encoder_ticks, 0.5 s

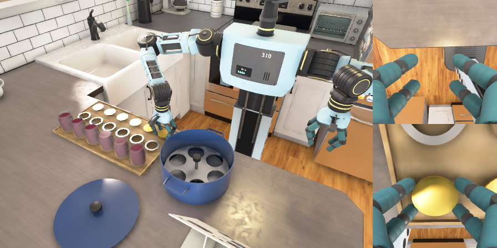R joints 58 78 -78 125 -107 77 -40, 362 -297 26, 0 0 -100, -3 -100 0, 44, tips 19 -30 131, 19 30 131, -19 30 131, -19 -30 131. L joints 120 86 -103 135 -77 101 -43, 330 299 220, 0 0 -100, -5 -100 0, 38, tips 18 27 131, 19 -27 131, -19 -27 131, -19 27 131. Torso joints 787. Base. Camera 1035 180 754, -68 -36 -64, -48 88 1
2706,2941,1155,3474,831,2927,1591,44,19,-30,131,19,30,131,-19,30,131,-19,-30,131,3414,3027,879,3580,1177,3193,1553,38,18,27,131,19,-27,131,-19,-27,131,-19,27,131,787,0,0,2048

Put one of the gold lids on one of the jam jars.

2785,2879,1223,3392,916,3041,1547,41,19,-30,131,19,28,131,-19,28,131,-19,-28,131,3414,3026,878,3580,1177,3192,1554,38,18,27,131,19,-28,131,-19,-27,131,-19,27,131,787,0,0,2048
